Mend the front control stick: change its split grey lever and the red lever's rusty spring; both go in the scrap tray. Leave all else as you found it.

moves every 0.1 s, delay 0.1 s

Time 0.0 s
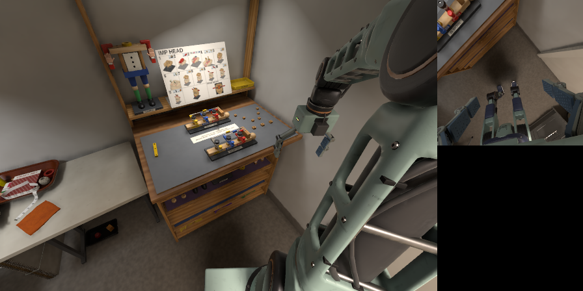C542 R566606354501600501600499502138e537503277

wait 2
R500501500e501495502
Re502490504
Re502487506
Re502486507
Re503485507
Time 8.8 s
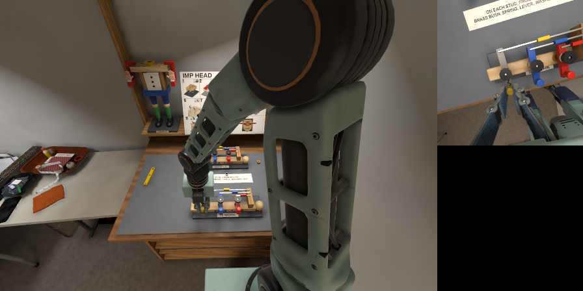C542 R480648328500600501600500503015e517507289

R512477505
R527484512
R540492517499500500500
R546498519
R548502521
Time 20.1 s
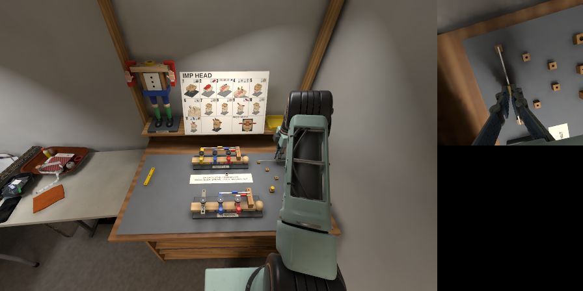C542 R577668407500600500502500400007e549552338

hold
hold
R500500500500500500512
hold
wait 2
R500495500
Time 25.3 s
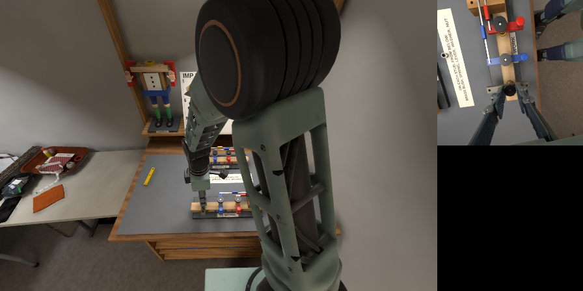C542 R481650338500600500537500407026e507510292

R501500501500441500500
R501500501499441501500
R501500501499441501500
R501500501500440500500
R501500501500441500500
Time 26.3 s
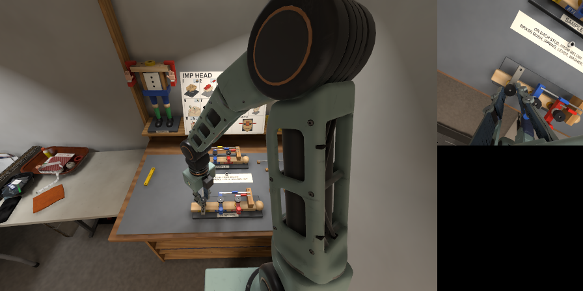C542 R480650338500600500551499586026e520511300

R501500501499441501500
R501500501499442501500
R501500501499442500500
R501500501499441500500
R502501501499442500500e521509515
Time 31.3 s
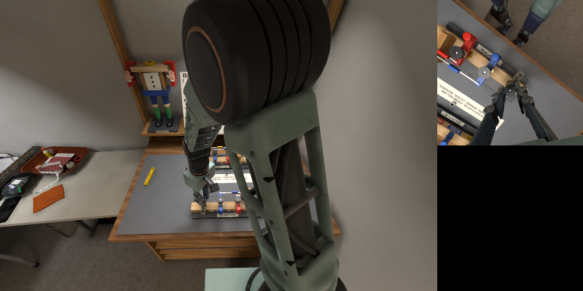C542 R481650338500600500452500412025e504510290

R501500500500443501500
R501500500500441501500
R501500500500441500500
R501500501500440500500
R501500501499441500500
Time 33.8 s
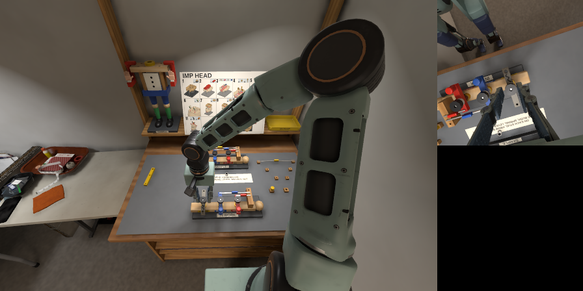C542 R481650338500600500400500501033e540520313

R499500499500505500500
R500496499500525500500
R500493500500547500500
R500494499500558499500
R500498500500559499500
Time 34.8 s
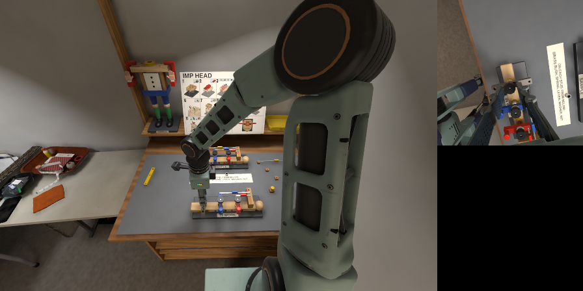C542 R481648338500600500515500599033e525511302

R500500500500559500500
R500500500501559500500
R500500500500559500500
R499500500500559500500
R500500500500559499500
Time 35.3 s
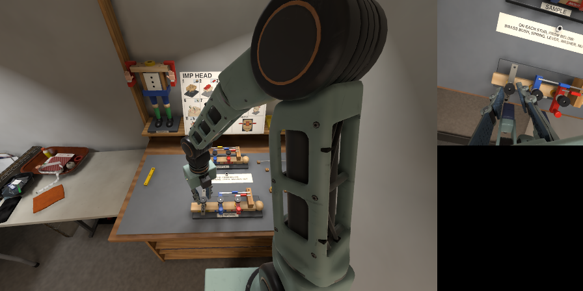C542 R481648338500600500596500530033e518510297

R500500499500558499500
R500500500500558499500e492499494
R500500500501558500500
R500500500501560500500
R500499500500559500500
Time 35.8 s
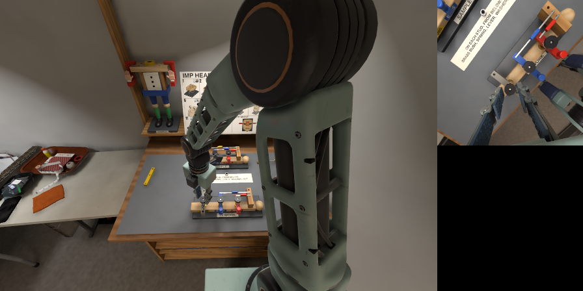C542 R481648338500600500569500427033e512509293

R500500500500559499500
R500502500500558499500
R499504500500558500500
R500505500500558500500
R500505500500556499467
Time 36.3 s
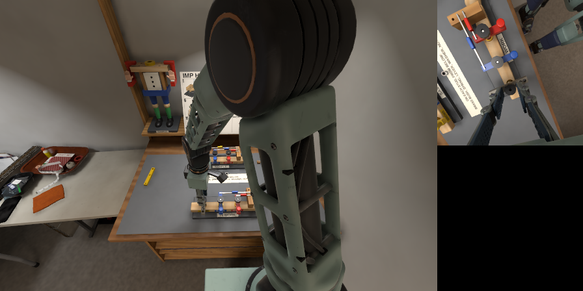C542 R481649338500600500466499406033e506510290

R500503500500535499500
R500501500
R500501501501501500500
hold
hold
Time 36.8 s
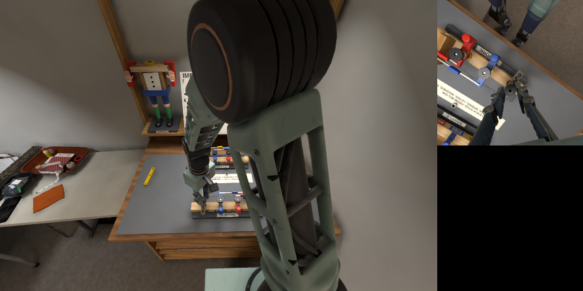C542 R481650338500600500438500421027e504510290

R500501501500496500500
R500501501500475500500
R500501500500452500500
R500501500500442500500
R500501500500440501500
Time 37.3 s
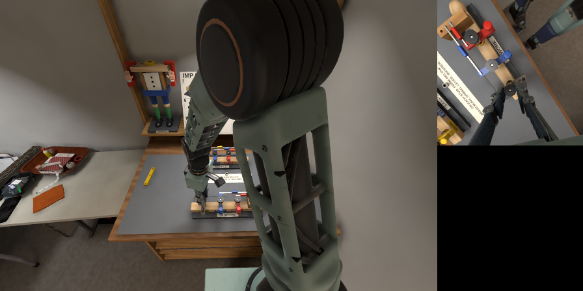C542 R481650338500600500492500400027e507510291

R501501500500440501500e515500510
R501501500500440500500
R501501500499440500500
R501501500499440500500
R501501500499440500500
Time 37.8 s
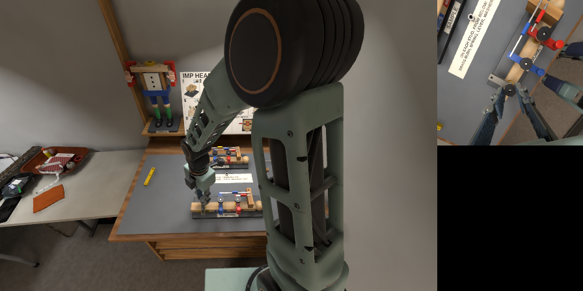C542 R481650338500600501586500449027e513510296

R501501500499440500500
R501501500499440500500
R501501500499441500500
R501501500499441500500
R501501500499440500500e517504511
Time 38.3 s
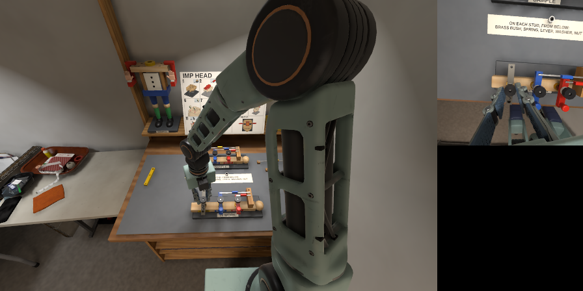C542 R480650338500600500584500555027e520511300

R502501500499440500500
R502501500499441500500
R502501500499441500500
R502501501499440500500
R502501501498441500500
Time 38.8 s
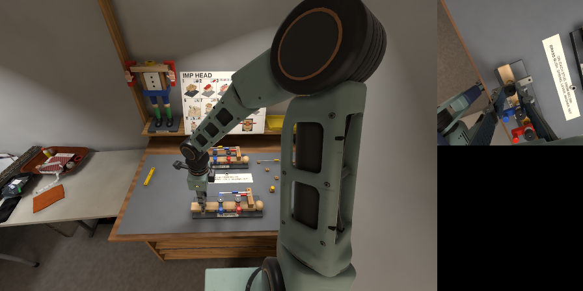C542 R480650338500600501487499599027e528513305

R502501501498440500500
R502501501499440500500e522512517
R502501501499440500500
R502501501499441500500
R502501501499445500500
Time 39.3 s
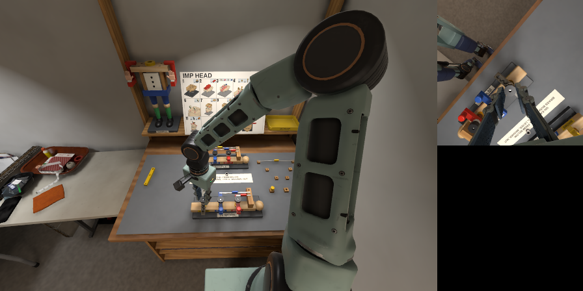C542 R480650338499600500405500531027e539519313

R502501501500466500500
hold
R502501501500498500500
hold
hold
R502501501500500499510
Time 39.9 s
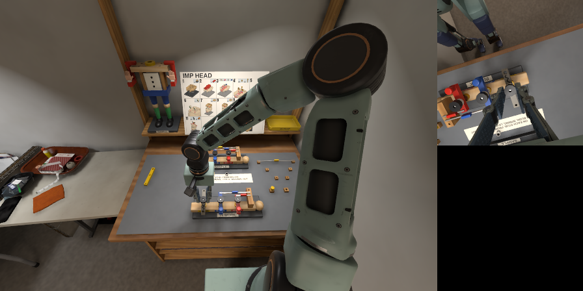C542 R480650338500600500400500502027e542521315

R502501501500500500506
R502501501500500500500
hold
R499499499500504499500
R500496500500525500500
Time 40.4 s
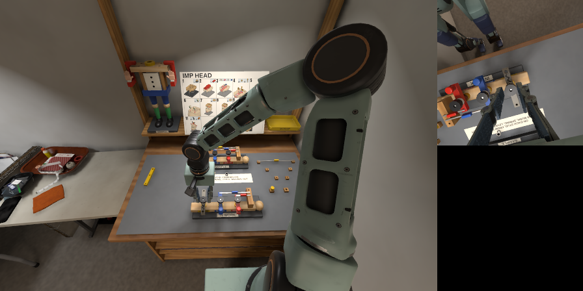C542 R481650338500600500400500504033e542521315

R500493500501547500500
R500494500501557499500
R499497500500558499500
R499500500500559500500
R500500500501559500500
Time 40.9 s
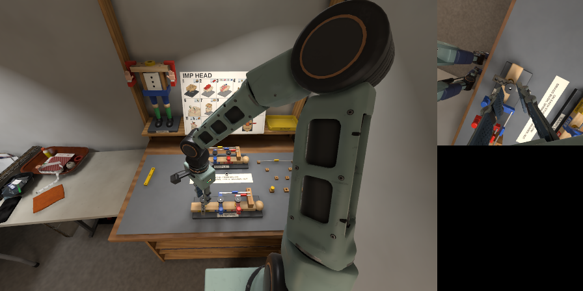C542 R481648338500600500451500587033e532514306

R500499500501558500500
R500500500500558500500
R501500500500559500500
R500500500500559499500e488497492
R500500499500559499500
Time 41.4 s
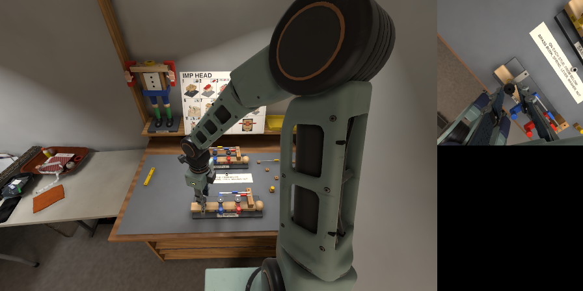C542 R481648338500600500556500583033e524511300

R500500500500559500500
R500500500500559500500
R500500500500559499500
R499500501501558499500
R499500500501559499500
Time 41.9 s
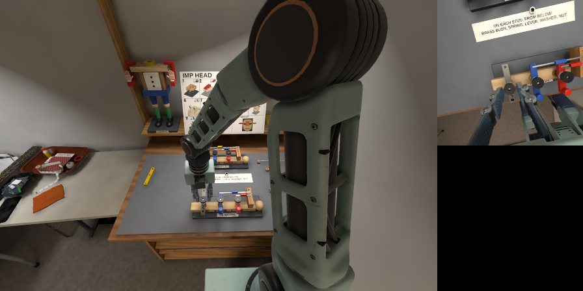C542 R481648338500600500599500487033e517509296

R500500499500560500500
R500500500500558500500
R500500500500558500500
R500500500501558499500
R500501500500558499500
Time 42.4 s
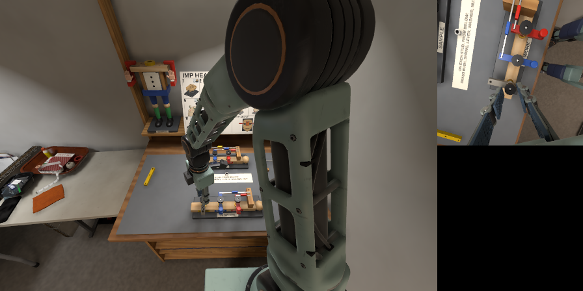C542 R481648338500600500531500405033e511509292

R500503500500559500500
R500505500500559500500
R500505500500554499467
R500504500500533499500
R500502500501512500500
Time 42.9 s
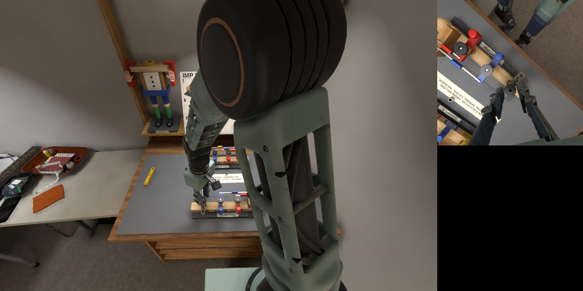C542 R481650338500600499440500420027e505510290

hold
hold
hold
R500501501500496499500
R500501501500475499500e506500506
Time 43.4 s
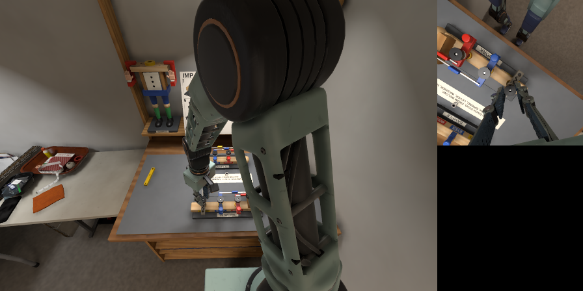C542 R481650338500600500440500420026e505510290

R500501501500452500500
R501501500500442501500
R501501500500440501500
R501501500499440500500
R501501500499441500500
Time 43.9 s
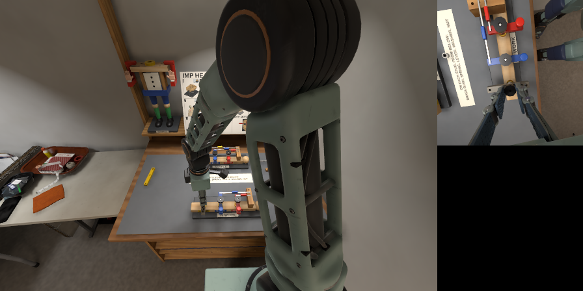C542 R481650338500600500535500407026e511510294

R501501500499440500500
R501501500499440500500
R501501500499440500500
R501501500499441500500
R501501500499441500500e515503511
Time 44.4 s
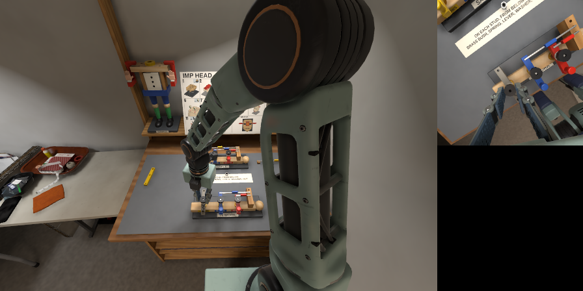C542 R480650338500600500600500491026e517510297

R501501500499440500500
R501501500499440500500
R501501500500440500500
R501501500500440500500
R502501500499440500500
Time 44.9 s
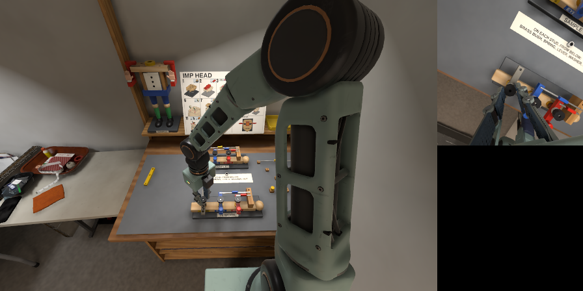C542 R480649338500600501551500586026e525512302

R502501501499441500500e519507514
R502501501499440500500
R502501501499440500500
R502501501499441500500
R502501501499440500500
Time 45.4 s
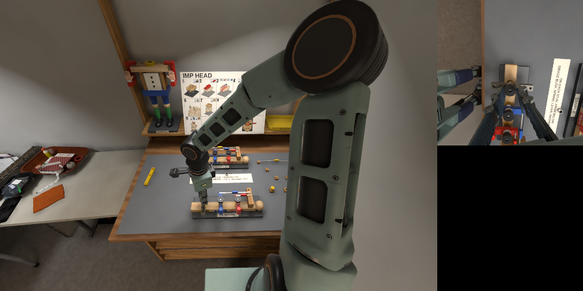C542 R480649338500600501445499584026e534516309

R502501501499441500500
R502501501499441500500e523517518
R502501501499445500510
R502501501499465499506
hold
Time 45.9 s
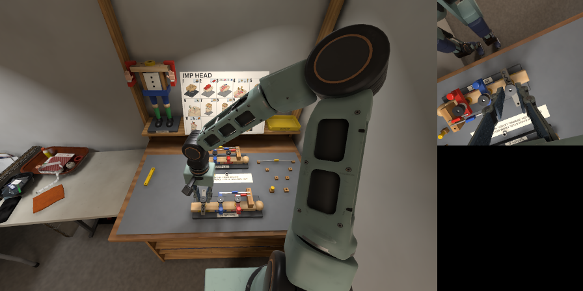C542 R481650338500600500400500503035e544523316

R499500500500498500500
R499499500500504500500
R500496500500525500500
R500492500501547500500
R500494499501557500500
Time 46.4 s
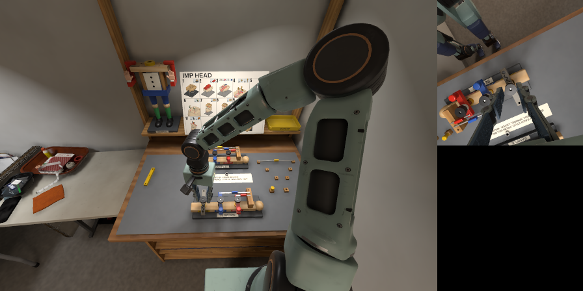C542 R481648338500600500407500537032e541519312

R500498499500559500500
R500500500500559500500
R500500501500560499500
R500499500500560499500e484493489
R499499500501558500500
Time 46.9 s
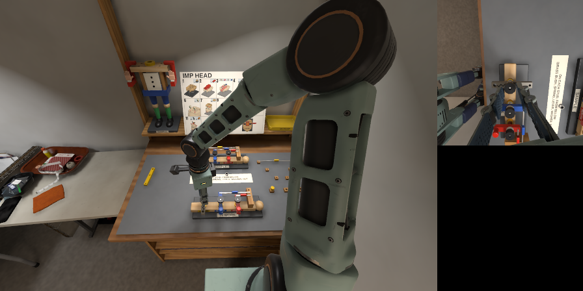C542 R481647338500600500493500600032e531513305

R500500500501559500500
R500500500500559499500
R500500500500559499500
R500500500500559500500
R500500500501558500500
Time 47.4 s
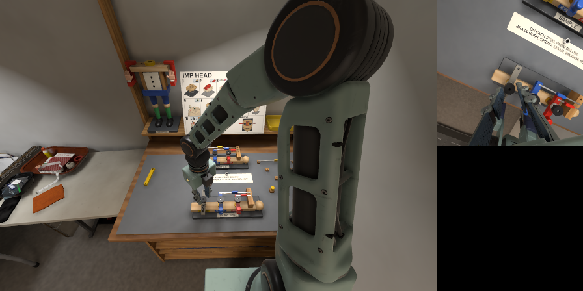C542 R481647338500600500587500550032e522510299

R500500500501558499500
R499500500500559500500
R499500500500560500500
R500500500500559500500
R500500500500558499500
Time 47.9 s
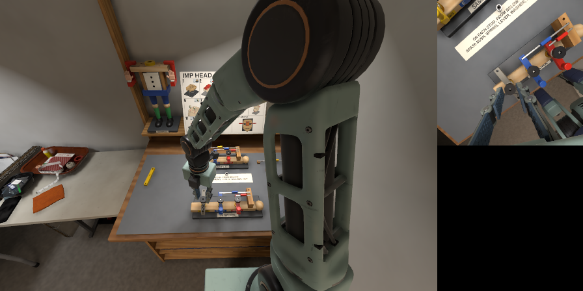C542 R481647338500600500583500445032e515509295

R500500500500559499500
R500500500501558499500e493499495
R500501500501558500500
R500503500500559500500
R500505499500559500500
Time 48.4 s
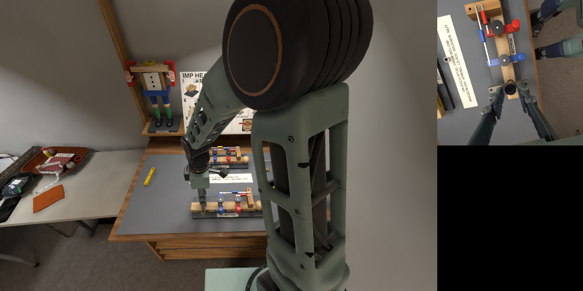C542 R481648338500600500486500401032e510509292

R500506500500554499500
R500504500500533499500
R500501500500512500500
hold
hold
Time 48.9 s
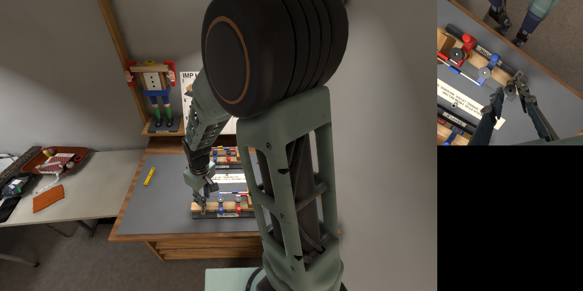C542 R481650338500600500438500421032e507510291

R500500500500499500468
hold
hold
hold
hold
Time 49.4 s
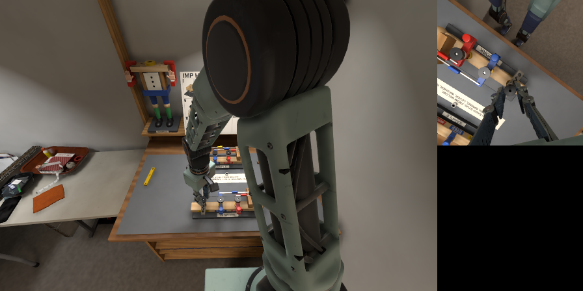C542 R481650338500600500439499421026e507510291

hold
R500500500500496500500
R500500500500476500500
R500500500500454500500
R501500500500443500500
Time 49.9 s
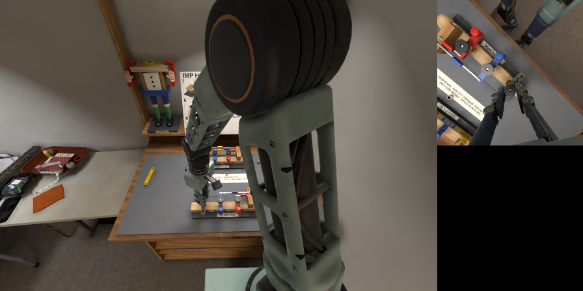C542 R481650338500600500471500404025e509510292

R501500500500443501500
R501500500500443501500
R501500500500442500500
R500500500500442500500
R501500500500442500500e514502510
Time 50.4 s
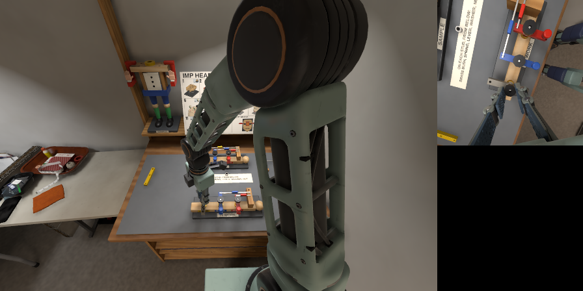C542 R481649338500600500572500430025e514510295

R501500500499443500500
R501500500499443500500
R501500500499442500500
R501500500499441500500
R501500500499442500500
